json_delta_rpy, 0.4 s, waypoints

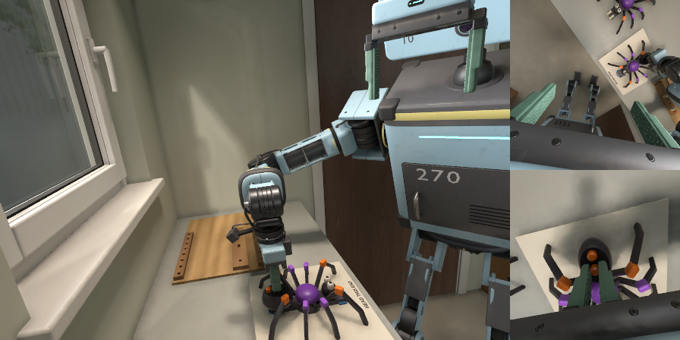R 487 -301 854, -1 1 -100, -66 -75 0, 12. L 431 -33 1272, 0 0 -100, 0 -100 0, 110. Base. Camera 888 70 1290, -69 -68 -27, -67 73 -12

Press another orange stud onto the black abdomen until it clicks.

{"right": {"position": {"x": -0.2, "y": -0.1, "z": -9.1}, "rotation": {"roll": -0.1, "pitch": -0.1, "yaw": 0.0}, "grip": 0.00}, "left": {"position": {"x": -0.1, "y": 0.0, "z": 0.0}}}
